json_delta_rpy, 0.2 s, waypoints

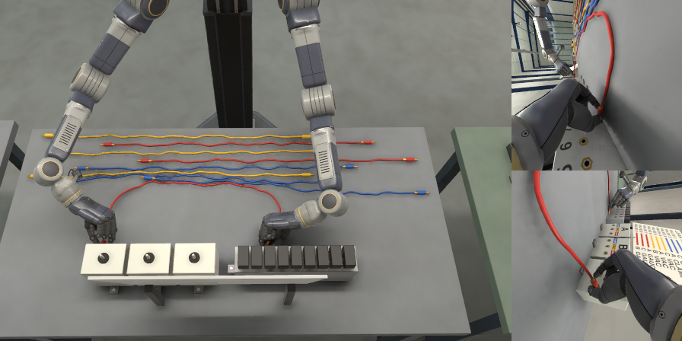R 678 -333 53, 71 2 -70, 1 100 4, 9, tips 15 30 125, 15 64 126, 7 44 70, -10 41 61, -22 40 55. L 679 117 12, 63 -38 -68, 48 88 -5, 1, tips 14 -36 123, 16 -59 125, 7 -45 63, -10 -43 56, -22 -42 51. Base. Camera 1076 81 1202, -47 1 -88, 1 100 0

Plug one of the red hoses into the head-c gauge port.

{"right": {"position": {"x": 0.5, "y": 0.0, "z": -0.5}, "rotation": {"roll": 0.0, "pitch": 0.1, "yaw": 0.0}, "grip": 0.01, "thumb": {"thumb_x": 0.0, "thumb_y": 6.0, "thumb_z": 0.0}, "index": {"index_x": 1.0, "index_y": -7.0, "index_z": 0.0}, "middle": {"middle_x": -1.0, "middle_y": 0.0, "middle_z": 4.5}, "ring": {"ring_x": 0.0, "ring_y": -1.0, "ring_z": 4.9}, "little": {"little_x": 1.1, "little_y": -0.7, "little_z": 3.7}}, "left": {"position": {"x": -0.6, "y": 0.1, "z": -5.0}, "rotation": {"roll": 0.4, "pitch": 0.3, "yaw": 0.0}, "grip": 0.00, "thumb": {"thumb_x": 1.1, "thumb_y": -5.9, "thumb_z": -1.8}, "index": {"index_x": 0.9, "index_y": 6.4, "index_z": -2.2}, "middle": {"middle_x": -0.1, "middle_y": -0.2, "middle_z": 0.5}, "ring": {"ring_x": -0.2, "ring_y": 0.2, "ring_z": -0.1}, "little": {"little_x": 0.3, "little_y": 0.0, "little_z": -0.1}}, "base": {"forward": -0.2, "left": 0.1, "turn_left": 0.0}}
